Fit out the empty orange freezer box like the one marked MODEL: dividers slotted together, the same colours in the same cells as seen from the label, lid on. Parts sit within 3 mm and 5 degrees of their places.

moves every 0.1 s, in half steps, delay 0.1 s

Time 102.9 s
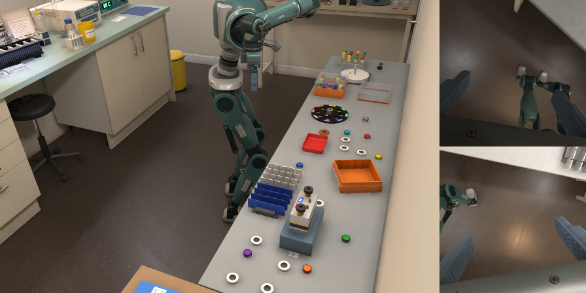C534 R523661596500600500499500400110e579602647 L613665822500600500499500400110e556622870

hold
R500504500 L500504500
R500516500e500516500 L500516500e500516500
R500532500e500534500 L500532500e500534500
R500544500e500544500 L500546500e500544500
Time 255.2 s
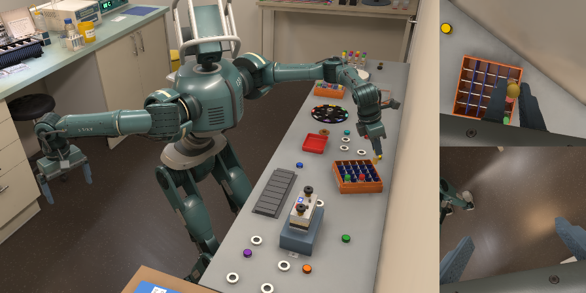C534 R381685477500600500429500429110e458626475 L620691522533595500500500400017e599651597

hold
hold
hold
hold
hold
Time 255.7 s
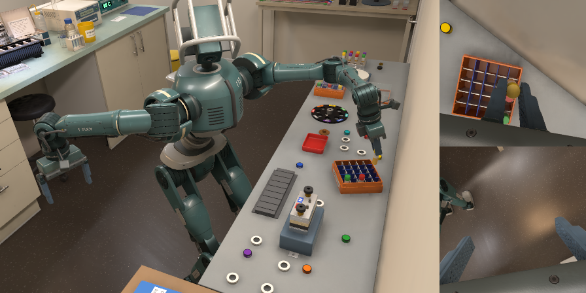C534 R381685478500600500429500429110e457626475 L620691522533595500500500400017e599651596

L504504498
L508508494
L511516491
L514522491
L513526493
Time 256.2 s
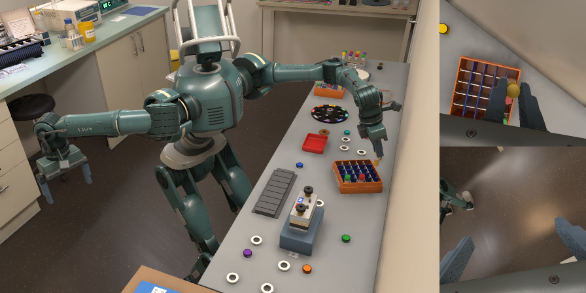C534 R381685478500600500429500429110e457626475 L621693521532595500500500400017e599652595

L510526495
L504520498
L500512500
hold
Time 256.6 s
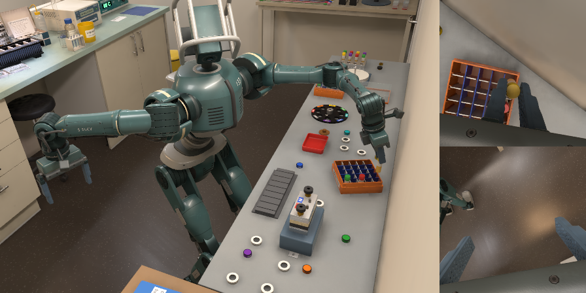C534 R381685478500600500429500429110e457626475 L624698520533595500499500400017e599654594

hold
hold
L501506499
L501512499499500501500
L500526500
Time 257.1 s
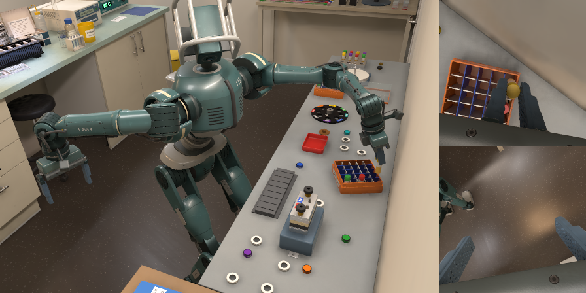C534 R381685478500600500429500429110e457626475 L623699520533595500500500400017e599655594

L501538501499500501500
L503548500
L501552501
L500548500
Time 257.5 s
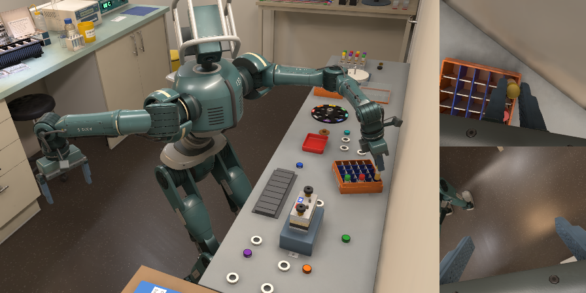C534 R381685478500600500429500429110e457626475 L624707520532595499499499400017e599659595

L500540500e501514501
L499526499e500506500
L500514500e500504500
L500506500e500502500
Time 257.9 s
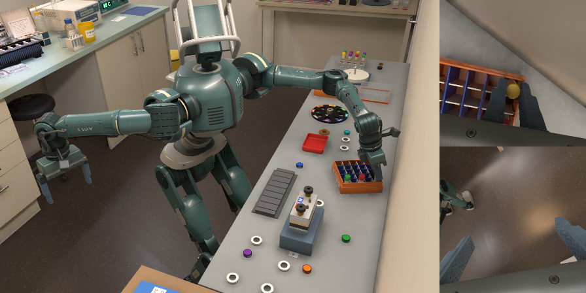C534 R381685478500600500429500429110e457626475 L624716520532595499500499400017e599662595

hold
hold
hold
L500500500501500501510
L500500500501500501509
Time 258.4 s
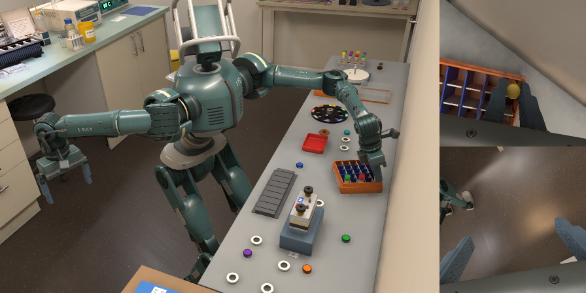C534 R381685478500600500429500429110e457626475 L624716520532595499499499400017e600663595

hold
hold
L500494500
L500486500
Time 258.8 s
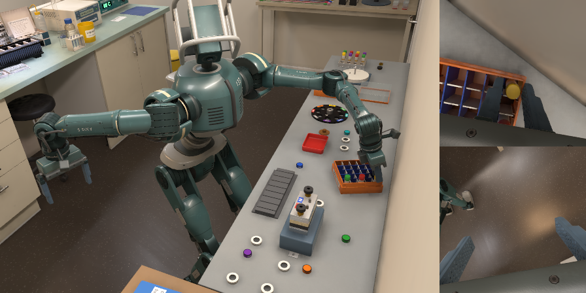C534 R381685478500600500429500429110e457626475 L624716520531595500499500400026e599663595

L500472503
L502456507
L508450521
L513454542
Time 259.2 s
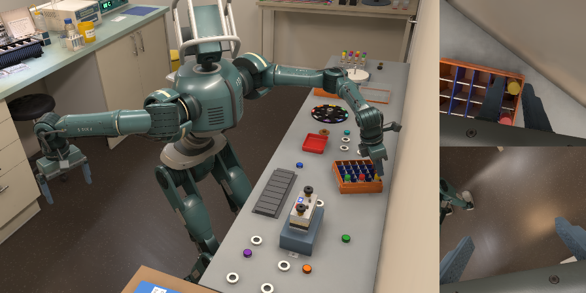C534 R381685478500600500429500429110e457626475 L624709521531595499499500400026e600660596

L519470567500500500503
L525484587500498500500e518490589
L528496598
L529500604
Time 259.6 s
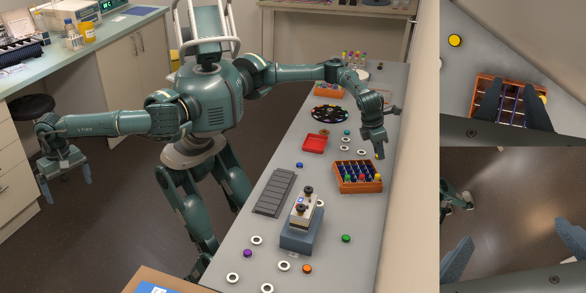C534 R381685478500600500429500429110e457626475 L629703537532595499500499400029e603657609

L529500604
L530500605500498500500
L529500604
L529500604e483500591
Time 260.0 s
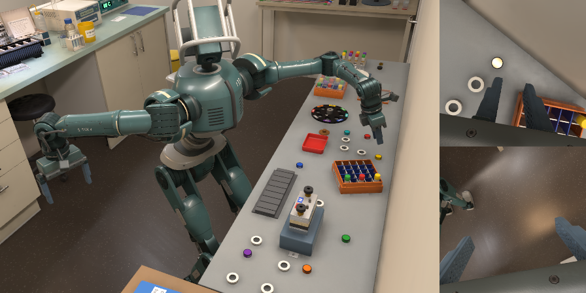C534 R381685478500600500429500429110e457626475 L635703560532595499501499400029e604659631

L531500604501498501500e477498588
L531500604
L529502604
L529500604
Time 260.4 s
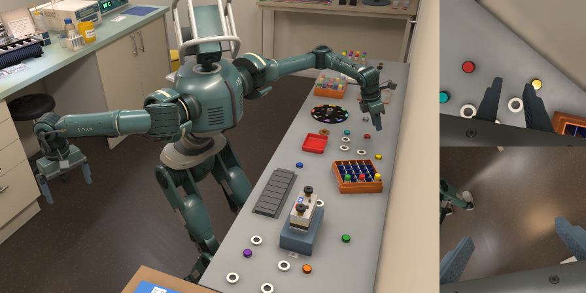C534 R381685478500600500429500429110e457626475 L642703583531595500502499400029e599659651

L529500604501498499500
L530500602
L531498604500498500500
L530498605
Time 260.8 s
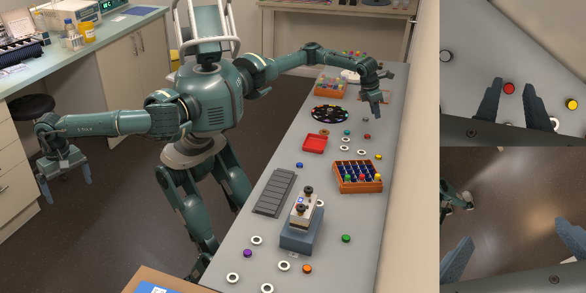C534 R381685478500600500429500429110e457626475 L648703606532595501502500400029e591661667

L529500604
L530500602501498499500
L531500604
L530500605
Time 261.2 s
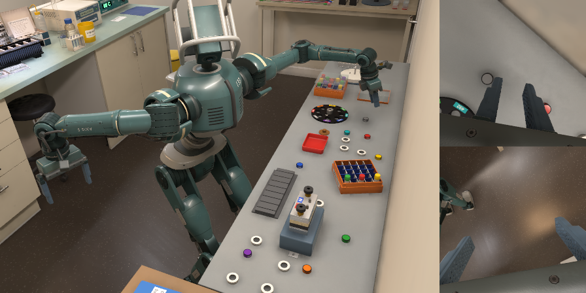C534 R381685478500600500429500429110e457626475 L655703629532595501504500400029e582662677

L530500605500498500500
L529500604e481508518
Re503506500 L529500604e486510512
L531498604501498499500
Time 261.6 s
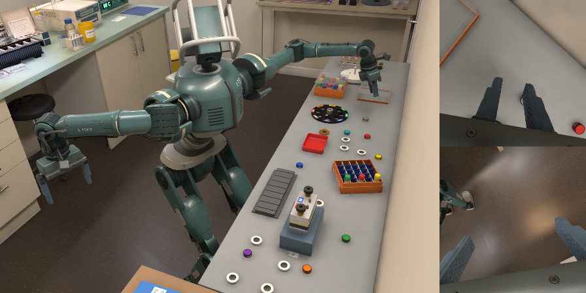C534 R381685478500600500429500429110e457626475 L661703652532595501504500400029e577663682

L530498597
L525500587
L519500567
L513500545
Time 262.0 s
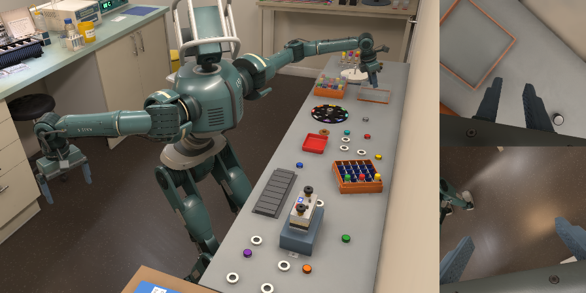C534 R381685478500600500429500429110e457627475 L667703673532595501505500400029e576663683

L508500524
hold
L500500500
hold
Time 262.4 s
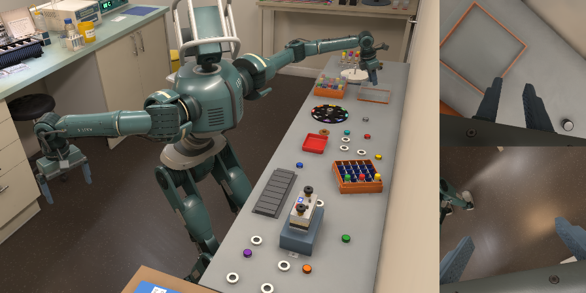C534 R381685478500600500429500429110e457627475 L668703677532595502505500400029e577663682

hold
B500501500
B500504502
B499507504
B499511506
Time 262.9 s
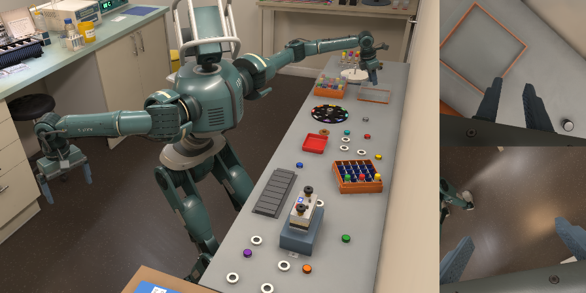C534 R382685478500600500429500429110e458627475 L669703678532595502505500400029e577663683

B498515508
B498519510
B498522512
B497525513
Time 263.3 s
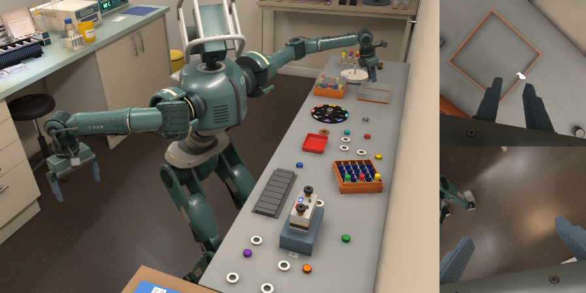C534 R388685480500600500431500428110e465627480 L670703687532595503508500400029e578663690

B497528514
B496531516
B496533517
B496535518
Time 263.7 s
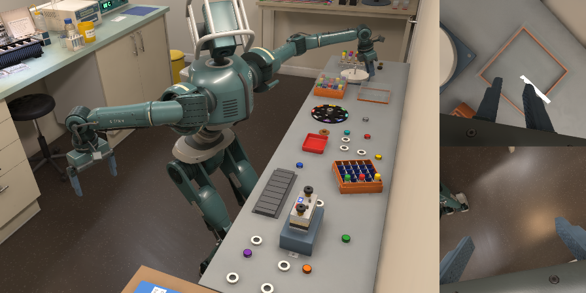C534 R401685486500600500434500425110e477627489 L674703705532595504512500401029e582663704

B496536519
B496537520
B496537520
B495538520
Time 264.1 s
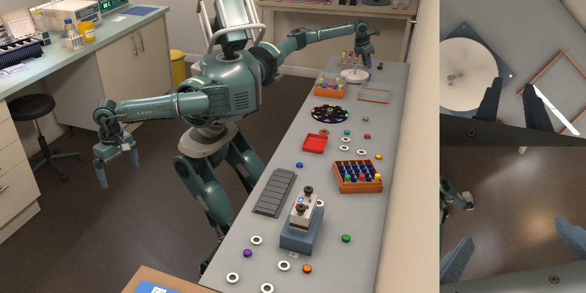C534 R417685495500600500439500421110e493627501 L677703729532595506518500402029e585663722

B495538520
B496537520
B496536519
B496535518
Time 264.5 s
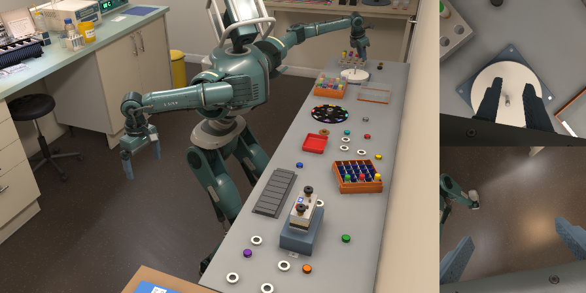C534 R433685504500600500444500417110e509627516 L678703755531595508524500403029e587663742

B496534517
B496532517
B496529516
B497526514
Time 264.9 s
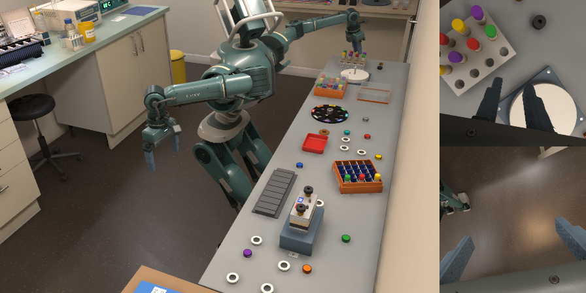C534 R448685514500600500448500414110e522627529 L678703777531595510529500404029e588663760

B498523512
B498520510
B498517509
B499513507
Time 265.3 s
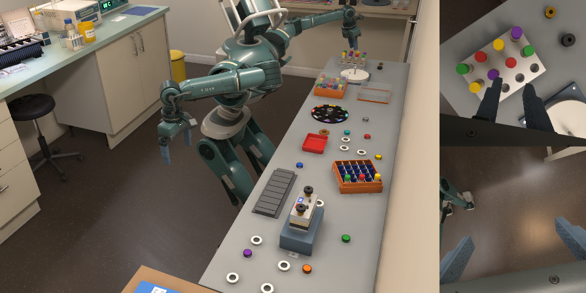C534 R457685521500600500452500412110e531627539 L678703793530595511533500406029e588663772

B499509505
B499505503
hold
hold
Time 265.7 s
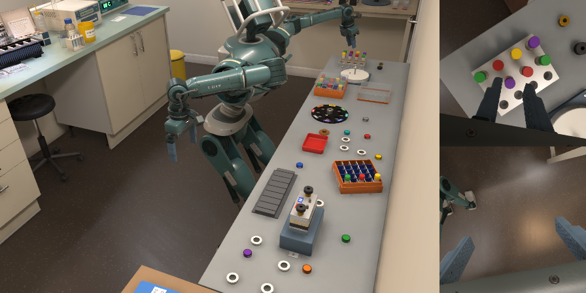C534 R461685524500600500453500412110e535627544 L677703799530595511534500406029e588663777

hold
hold
hold
L500506500
L500512500
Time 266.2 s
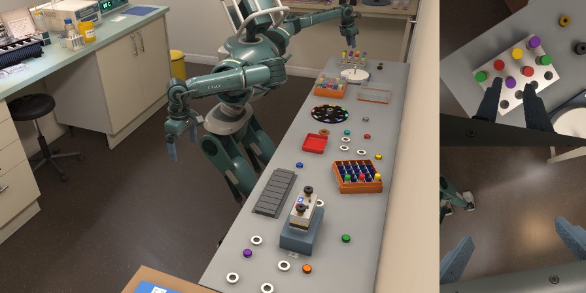C534 R461685524500600500453500412110e535627544 L677703799530595511534500406029e588663777

L500520500
L500530500
L500536500
L499538501
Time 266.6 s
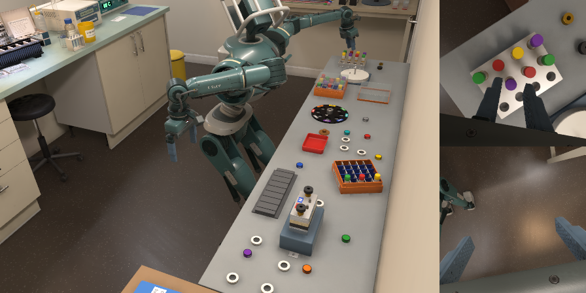C534 R461685524500600500453500412110e535627544 L677708799530595511534500406029e587663777

L499534501
L500528500
L500520500
L500512500
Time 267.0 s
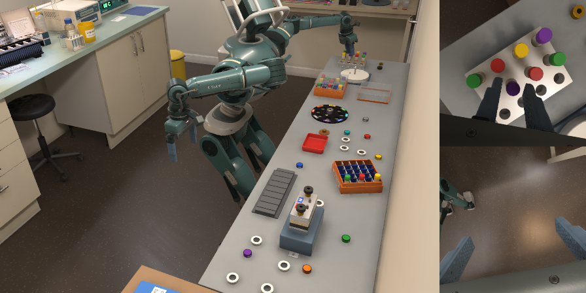C534 R461685524500600500453500412110e535627544 L677715800530595511534500406029e587663778

hold
hold
L500500500499500499485
hold
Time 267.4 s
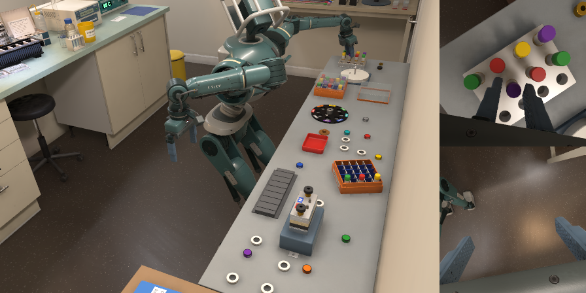C534 R461685524500600500453500412110e535627544 L677717800530595511534500406029e587663778

hold
hold
L500498500500500500495
L500490500
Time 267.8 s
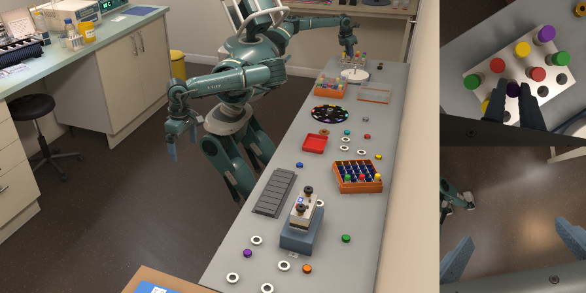C534 R461685524500600500453500412110e535627544 L677717800531595511534500406017e586663778

L500478500
L500458500
L500440500
L500426497
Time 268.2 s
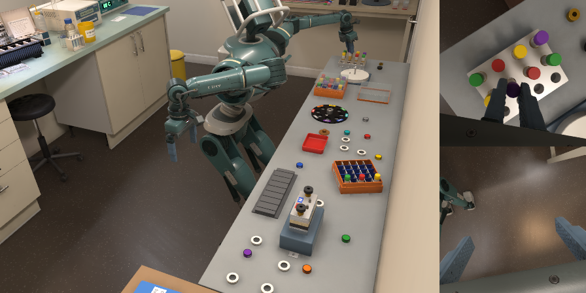C534 R461685524500600500453500412110e535627544 L677710800531595511534499406017e586663778

L500420492503500500500
L498430476
L494448453
L491470428499502501500
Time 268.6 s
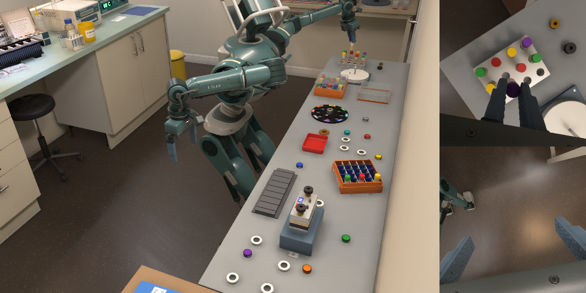C534 R461685524500600500453500412110e535627544 L676694796531594512535500406017e588662777

L487486408
L484496397500502500500e489506506
L484500392500502500500e494506503
L484502389499504501500e507502498
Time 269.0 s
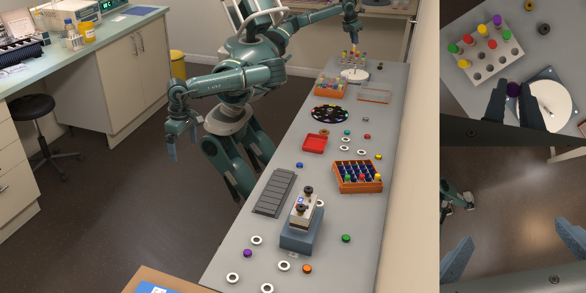C534 R461685524500600500453500412110e535627544 L673691775531594512533501406017e585662778

L484502389e515498495
L484502389499502501500e520498494
L485502390499502501500e528498488
L485502390499504501500
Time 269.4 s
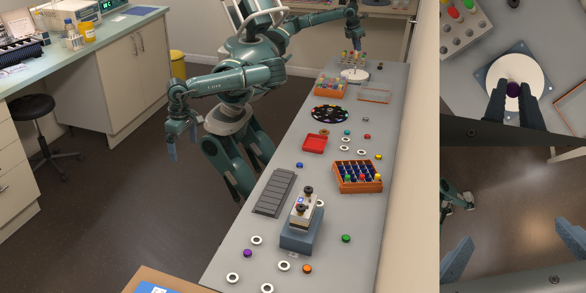C534 R461685524500600500453500412110e535627544 L670691751531594511532501405017e588663777

L485500390
L484500392500502500500
L482502390500502500500
L484500392500504500500
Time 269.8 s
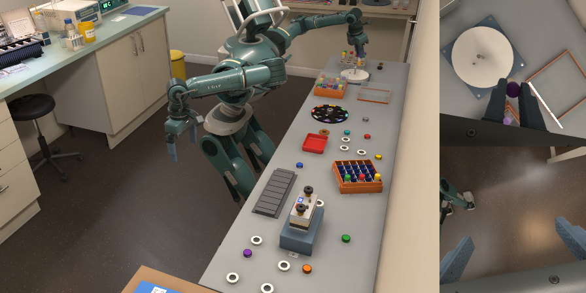C534 R461685524500600500453500412110e535627544 L667691727531594510530501405017e597662772

L485500390
L485500390499502501500e561490447
L484500392499502501500e562486440
L484500392500504500500
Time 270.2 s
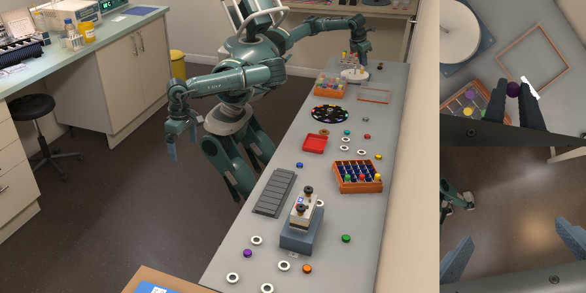C534 R461685524500600500453500412110e535627544 L663691702531595510528500404017e610661762

L485502390
L487500391500502500500
L485500390
L484500392499502499500e544490412
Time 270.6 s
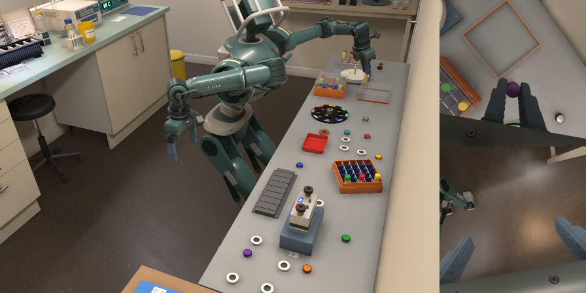C534 R461685524500600500453500412110e535627544 L660691678531595509526501403017e624659746

L482500390499504499500e535476410
L485500390e528468406
L485500390499504501500e523478403
L485500390e517486398
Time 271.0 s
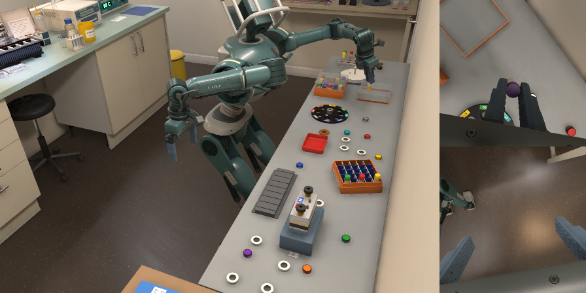C534 R461685524500600500453500412110e535627544 L656691654532595509524501403017e632654726

L484500392e507474399
L484500392500502500500e498472400
L484500392500504500500e493484397
L485500390499504499500e485492396
